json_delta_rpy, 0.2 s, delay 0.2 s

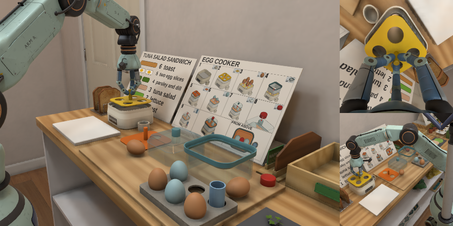R 534 305 126, 1 0 -100, -26 97 0, 7, tips 0 -12 146, 10 5 146, -10 6 146. Base. Camera -43 -716 395, 58 76 -30, 80 -60 0

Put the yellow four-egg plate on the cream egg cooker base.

{"arm": {"position": {"x": -3.6, "y": -3.3, "z": -6.6}, "rotation": {"roll": 0.2, "pitch": 0.5, "yaw": -0.4}, "grip": 0.10, "index": {"index_x": 0.0, "index_y": 1.3, "index_z": 0.2}}}
